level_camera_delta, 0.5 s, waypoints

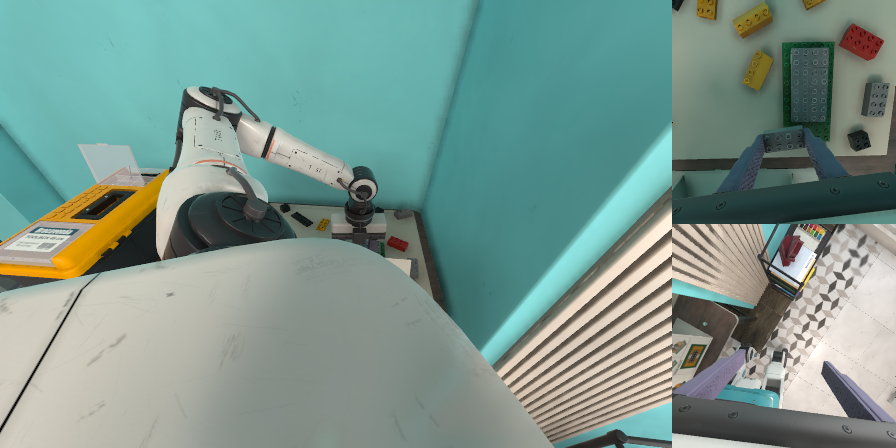R 303 189 -145, 0 100 0, 29 0 -96, 128. L 53 532 460, 0 100 -1, 100 0 2, 62. Base. Head 73 40. Camera 608, 0 64 77, 100 0 0

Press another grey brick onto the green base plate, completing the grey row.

R500500500 L545529494501515499490 B500500500
